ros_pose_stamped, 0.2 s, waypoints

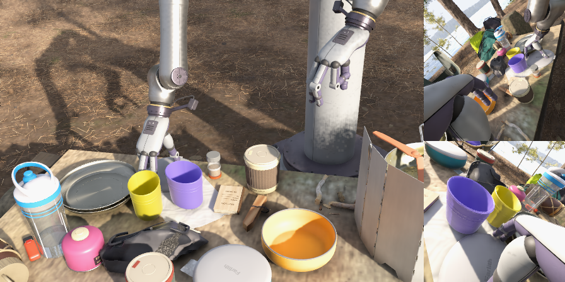R 580 -239 21, -8 7 -99, 99 9 -7, 106, tips 16 -12 136, 28 115 137, 5 116 138, -11 30 88. L 372 127 244, -1 0 -100, -95 30 1, 81, tips 17 -3 137, 27 -100 138, 6 -100 138, -11 -31 88. Camera 1308 470 735, -68 -51 -53, -56 83 -8
right_pose: {position: {x: 0.5800, y: -0.2387, z: 0.0214}, orientation: {x: -0.675, y: -0.736, z: -0.001, w: 0.054}}
right_gripper: {position: 0.1056}
right_thumb: {thumb_x: 0.0165, thumb_y: -0.0122, thumb_z: 0.1357}
right_index: {index_x: 0.0284, index_y: 0.1147, index_z: 0.1373}
right_middle: {middle_x: 0.0055, middle_y: 0.1158, middle_z: 0.1377}
right_ring: {ring_x: -0.0109, ring_y: 0.0304, ring_z: 0.0880}
left_pose: {position: {x: 0.3716, y: 0.1267, z: 0.2439}, orientation: {x: 0.590, y: -0.808, z: -0.002, w: 0.005}}
left_gripper: {position: 0.0806}
left_thumb: {thumb_x: 0.0165, thumb_y: -0.0027, thumb_z: 0.1365}
left_index: {index_x: 0.0269, index_y: -0.0997, index_z: 0.1379}
left_middle: {middle_x: 0.0055, middle_y: -0.0999, middle_z: 0.1377}
left_ring: {ring_x: -0.0109, ring_y: -0.0307, ring_z: 0.0882}

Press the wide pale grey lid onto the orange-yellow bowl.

right_pose: {position: {x: 0.5684, y: -0.2402, z: 0.0218}, orientation: {x: -0.675, y: -0.736, z: -0.002, w: 0.052}}
right_thumb: {thumb_x: 0.0166, thumb_y: -0.0120, thumb_z: 0.1360}
right_index: {index_x: 0.0289, index_y: 0.1149, index_z: 0.1372}
right_middle: {middle_x: 0.0055, middle_y: 0.1153, middle_z: 0.1376}
right_ring: {ring_x: -0.0109, ring_y: 0.0306, ring_z: 0.0874}
left_pose: {position: {x: 0.3718, y: 0.1266, z: 0.2437}, orientation: {x: 0.590, y: -0.808, z: -0.002, w: 0.005}}
left_gripper: {position: 0.0808}
left_thumb: {thumb_x: 0.0163, thumb_y: -0.0027, thumb_z: 0.1364}
left_index: {index_x: 0.0271, index_y: -0.0995, index_z: 0.1376}
left_middle: {middle_x: 0.0055, middle_y: -0.1004, middle_z: 0.1377}
left_ring: {ring_x: -0.0109, ring_y: -0.0305, ring_z: 0.0878}
